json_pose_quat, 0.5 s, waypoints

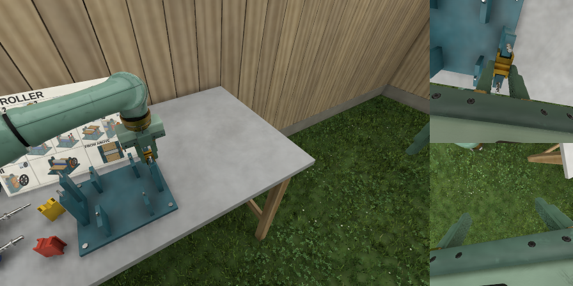R 320 -417 304, 1 0 -100, 99 15 1, 110. L 564 144 145, 1 1 -100, 42 -91 0, 25. Base. Head -6 43. Camera 153 -8 566, 73 -7 -68, -10 -100 0
{"right": {"position": [0.320, -0.417, 0.304], "rotation": [0.002, 0.652, 0.758, 0.003], "gripper": 0.110}, "left": {"position": [0.564, 0.144, 0.145], "rotation": [0.004, -0.977, -0.213, -0.006], "gripper": 0.025}, "base": [0.000, 0.000, 0.000], "head": [-0.097, 0.752]}

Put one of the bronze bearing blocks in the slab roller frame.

{"right": {"position": [0.321, -0.417, 0.304]}, "left": {"position": [0.562, 0.144, 0.134], "rotation": [0.047, -0.952, -0.209, -0.217], "gripper": 0.022}}
